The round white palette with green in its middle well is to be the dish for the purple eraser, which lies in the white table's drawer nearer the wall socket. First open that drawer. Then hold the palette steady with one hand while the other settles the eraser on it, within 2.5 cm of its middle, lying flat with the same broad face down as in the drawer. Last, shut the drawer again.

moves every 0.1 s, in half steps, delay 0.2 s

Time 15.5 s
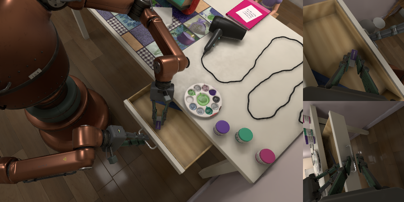C566 R490707299572568514444569454021e358665264 L508708322494586449401500511022e484652439

R472450496 L503434518
R476426501 L504414524
R488410507497498501492 L510400528
R509400520494494498500 L519390526e521440518
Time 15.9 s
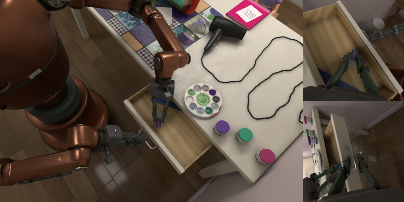C566 R486702297572568513443569455021e355665261 L508701324495586448401500511022e486646442

R532406532487488499500 L532388525e522444510
R549420546477482495500 L547392523e523448505
R563436554468476491500 L565402525e523452498
R572454563458470487500 L584420528e523456493
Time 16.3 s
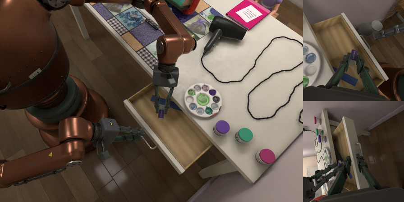C566 R488687301572568513446567449021e363658259 L512683329494586449401500511022e489637444

R576462567454466487500 L600436529e523464486
R579470570452464486500 L614452530e524470482
R579470570450464485500 L620462532e524478473
R581472571450462485500 L618472531
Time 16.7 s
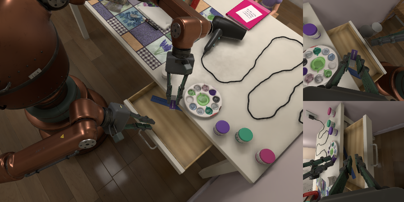C566 R499679311574566510460555427013e377648262 L526670333494586449401500512022e493631443

R579470570449462486500 L610484528
R579470570449462486500 L595502525
R579472570452464486500 L576520523
R576476567454466487500 L553540517
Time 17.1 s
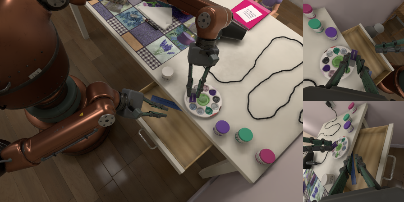C566 R513675322577563507481534408013e390637270 L545666338493585448401499512022e497628437

R573484561458468487500 L536554514
R567498550464474489500 L525558509
R562516537475480491500 L517552506
R553534525 L511538505
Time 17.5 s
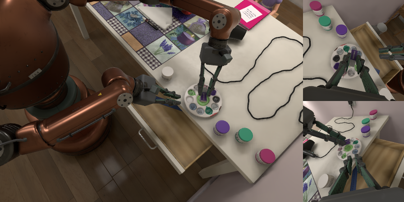C566 R526671333580560507502509400013e401628281 L554672341494585448401500512022e497631435

R546544513 L505524503501500498500
R539548506 L502514501
R532544502
R523534501
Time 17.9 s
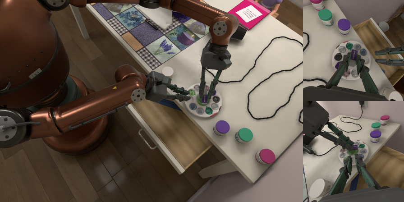C566 R536677337581558507509500400013e405628292 L556679341494586449401500511022e497633434

R514522500
hold
R503504499498500499500
hold
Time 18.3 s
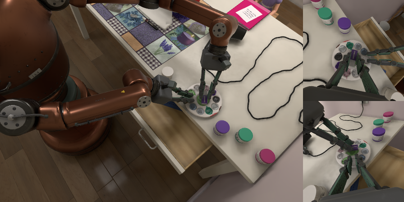C566 R539682337581558507508501400013e406629297 L556680341495586449401500511022e497633434

hold
hold
hold
R497498501
